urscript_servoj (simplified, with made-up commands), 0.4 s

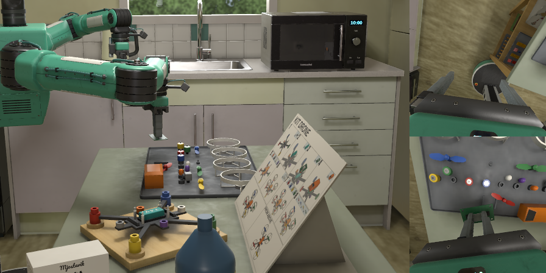R joints 86 47 -90 123 -94 89 72, 472 -175 893, 0 0 -100, 7 -100 0, 19. L joints 107 65 -90 130 106 -97 66, 417 278 1023, 0 0 -100, 0 -100 0, 110. Torso joints 566. Base. Camera 158 -2013 1341, 24 94 -24, 97 -25 -1
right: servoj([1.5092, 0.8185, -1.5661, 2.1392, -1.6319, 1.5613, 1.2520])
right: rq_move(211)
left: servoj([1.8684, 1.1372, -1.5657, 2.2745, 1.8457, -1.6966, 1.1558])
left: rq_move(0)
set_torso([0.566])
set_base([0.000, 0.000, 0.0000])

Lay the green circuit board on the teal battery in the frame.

right: servoj([1.5218, 1.1000, -1.5566, 2.2154, -1.6051, 1.5666, 1.2697])
right: rq_move(225)
left: servoj([1.8701, 1.1359, -1.5647, 2.2725, 1.8477, -1.6987, 1.1555])
set_torso([0.565])
set_base([0.000, 0.000, 0.0006])
